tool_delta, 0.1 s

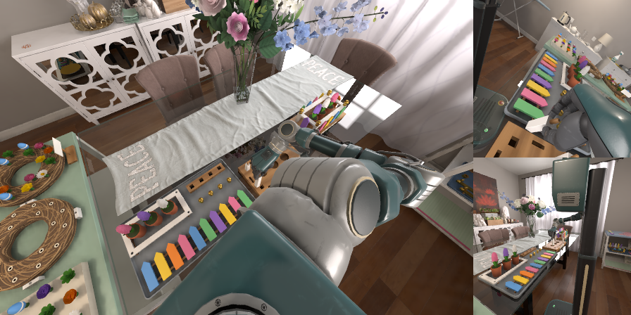R 94 623 264, -12 98 -16, -80 -19 -56, 5, tips 15 33 124, 16 61 125, 7 45 63, -10 43 56, -22 42 50. Base. Head -46 60. Camera 755, 0 87 49, 100 0 0

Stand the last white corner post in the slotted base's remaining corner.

R512481503499502501495t501512496i502489496m500500500r500500500l501500500 B500500500
